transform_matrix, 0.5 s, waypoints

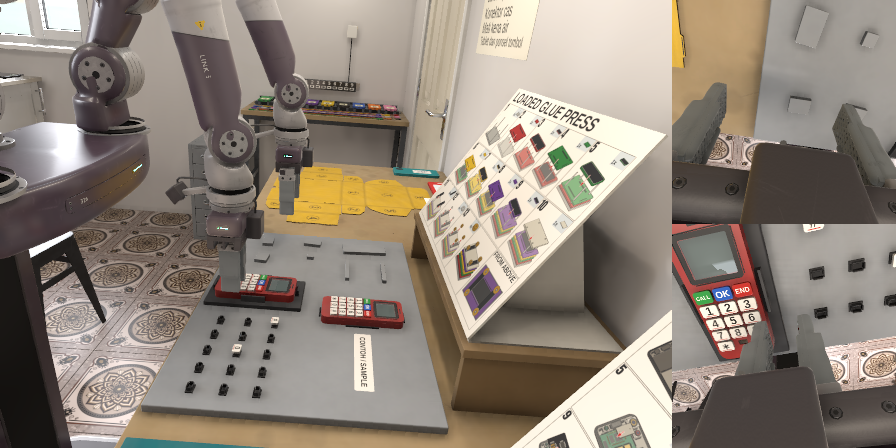R 349 -63 909, 0 1 -100, -2 -100 -1, 24. L 403 218 944, 1 0 -100, 0 -100 0, 94. Base. Camera 502 -679 1274, 0 92 -39, 100 3 7
right matrix: 1.000 -0.019 0.002 0.349 -0.019 -1.000 0.006 -0.063 0.002 -0.006 -1.000 0.909; gripper: 0.024
left matrix: 1.000 -0.002 0.012 0.403 -0.002 -1.000 -0.003 0.218 0.012 0.003 -1.000 0.944; gripper: 0.094
base: 0.000 0.000 0.000

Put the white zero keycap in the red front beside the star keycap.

right matrix: 1.000 -0.010 -0.001 0.376 -0.010 -1.000 -0.006 -0.166 -0.001 0.006 -1.000 0.899
left matrix: 1.000 -0.001 0.011 0.403 -0.001 -1.000 -0.002 0.218 0.011 0.002 -1.000 0.943
